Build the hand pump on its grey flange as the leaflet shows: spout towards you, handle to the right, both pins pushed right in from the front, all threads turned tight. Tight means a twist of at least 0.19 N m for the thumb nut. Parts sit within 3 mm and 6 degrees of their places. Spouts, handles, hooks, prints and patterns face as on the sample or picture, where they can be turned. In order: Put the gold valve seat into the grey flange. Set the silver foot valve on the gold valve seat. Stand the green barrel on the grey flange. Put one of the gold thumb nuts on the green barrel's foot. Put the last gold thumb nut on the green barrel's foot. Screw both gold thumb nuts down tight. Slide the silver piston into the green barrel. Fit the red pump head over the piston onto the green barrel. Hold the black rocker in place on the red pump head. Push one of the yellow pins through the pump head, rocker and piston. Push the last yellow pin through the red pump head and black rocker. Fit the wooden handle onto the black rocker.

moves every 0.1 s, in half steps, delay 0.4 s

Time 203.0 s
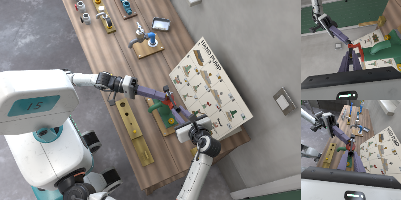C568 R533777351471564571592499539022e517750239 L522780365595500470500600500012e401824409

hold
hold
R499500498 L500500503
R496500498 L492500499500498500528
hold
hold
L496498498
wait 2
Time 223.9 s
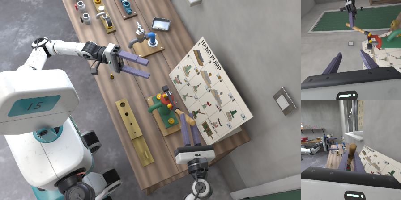C568 R538753337488510599598520510020e501758213 L504756385590487458507599484075e381798437

R492526516
hold
hold
hold
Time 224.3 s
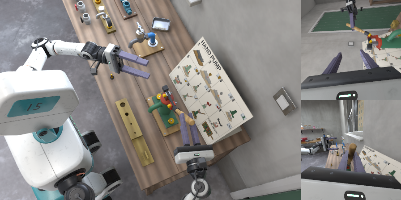C568 R538754338488508599598519510020e501759213 L504756385590487458507599484075e381798437

hold
hold
R489534521
R485544527
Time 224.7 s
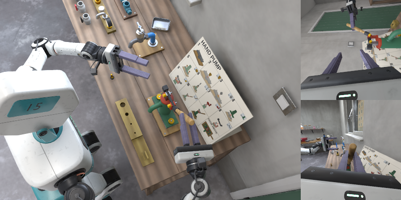C568 R538754338488508599598519510019e501759213 L504756385590487458507599484075e381798437

R485548529
R485546527491496502500
R487538523
hold
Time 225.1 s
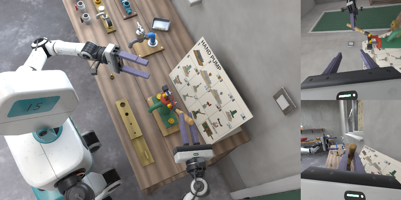C568 R537756339488508599598519510019e501759213 L504756385590487458507599484075e381798437

hold
hold
hold
hold
hold
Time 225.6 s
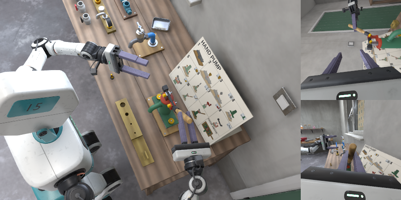C568 R537758341488508599598519510019e501760214 L504756385590487458507599484075e381798437

R492522516494496502500
R495512514
R497504512
R497498510497498500500
R498498504
R502500499501500502529
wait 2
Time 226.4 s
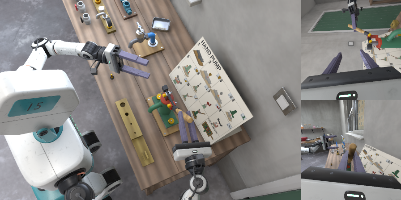C568 R537757342487510599597520511019e502759215 L504756385590487458507599484075e381798437

hold
hold
hold
hold
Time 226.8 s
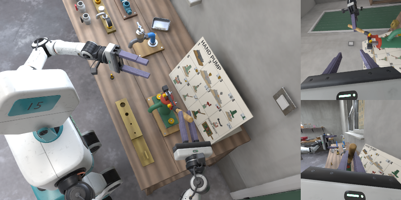C568 R537757341487511599597520511019e502759214 L504756385590487458507598484075e381798437

hold
R501498482
R505494464500500500527
R510476450
R515456443
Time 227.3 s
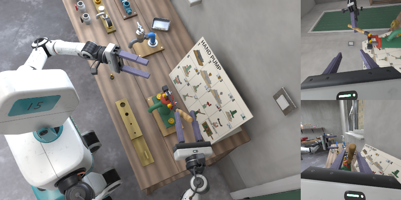C568 R537757341487510599597520511048e502759214 L504756385590487458507598484075e381798437

R516434445
R516420452
R515422461
R513434467
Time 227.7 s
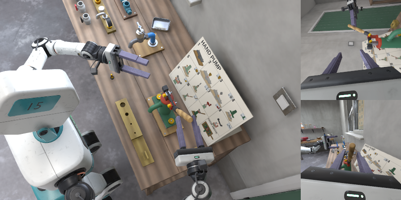C568 R539753333487510599597520510061e498759210 L504756385590487458507598484075e381798437

R510452477
R506468485
R502484493
hold
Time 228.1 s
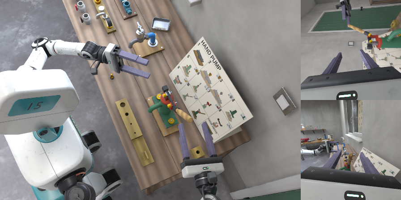C568 R542737323487510599597520510075e498756210 L504756385590487458507598484075e381798437

hold
hold
hold
hold
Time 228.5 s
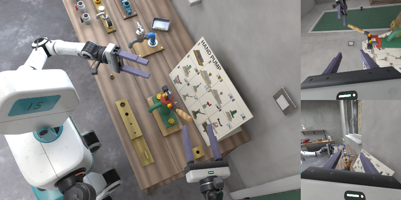C568 R543731320487510599597520511075e498756211 L504756385590487458507598484075e381798437

hold
hold
hold
hold
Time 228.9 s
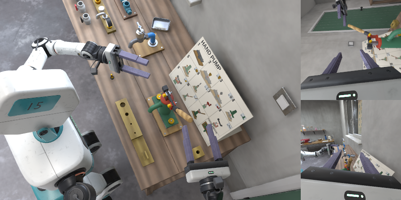C568 R543731320487510599597520511075e498756211 L504756385590487458507598484075e381798437

hold
hold
hold
hold
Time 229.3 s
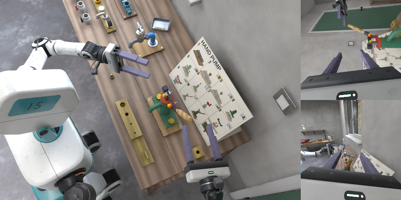C568 R543731320487510599597520511075e498756211 L504756385590487458507598484075e381798437

done
